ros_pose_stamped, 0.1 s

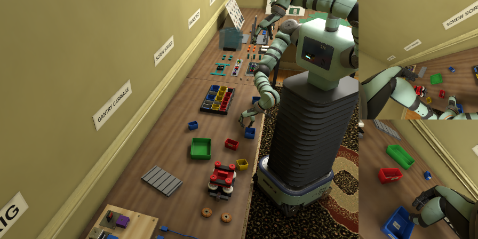R 527 19 65, 0 0 -100, 73 -68 0, 16, tips 13 25 104, 20 54 106, 5 54 105. L 468 -8 514, 0 0 -100, -100 0 0, 81, tips 13 10 103, 18 -89 104, 3 -90 105. Base. Camera 1332 927 985, -33 -73 -59, -89 45 -4
right_pose: {position: {x: 0.5275, y: 0.0185, z: 0.0647}, orientation: {x: -0.916, y: -0.401, z: -0.001, w: 0.001}}
right_gripper: {position: 0.0162}
right_thumb: {thumb_x: 0.0127, thumb_y: 0.0249, thumb_z: 0.1040}
right_index: {index_x: 0.0202, index_y: 0.0535, index_z: 0.1057}
right_middle: {middle_x: 0.0054, middle_y: 0.0538, middle_z: 0.1051}
left_pose: {position: {x: 0.4685, y: -0.0079, z: 0.5138}, orientation: {x: -0.708, y: 0.707, z: 0.003, w: 0.000}}
left_gripper: {position: 0.0806}
left_thumb: {thumb_x: 0.0127, thumb_y: 0.0103, thumb_z: 0.1033}
left_index: {index_x: 0.0178, index_y: -0.0890, index_z: 0.1043}
left_middle: {middle_x: 0.0034, middle_y: -0.0895, middle_z: 0.1052}
base: {forward: 0.0000, left: 0.0000, turn_left: 0.000}

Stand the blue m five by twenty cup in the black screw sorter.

right_pose: {position: {x: 0.5275, y: 0.0189, z: 0.0628}, orientation: {x: -0.916, y: -0.401, z: -0.001, w: 0.000}}
right_gripper: {position: 0.0169}
right_thumb: {thumb_x: 0.0127, thumb_y: 0.0247, thumb_z: 0.1040}
right_index: {index_x: 0.0202, index_y: 0.0534, index_z: 0.1057}
right_middle: {middle_x: 0.0053, middle_y: 0.0544, middle_z: 0.1058}
left_pose: {position: {x: 0.4685, y: -0.0079, z: 0.5137}, orientation: {x: -0.708, y: 0.707, z: 0.003, w: 0.001}}
base: {forward: -0.0001, left: -0.0001, turn_left: 0.000}
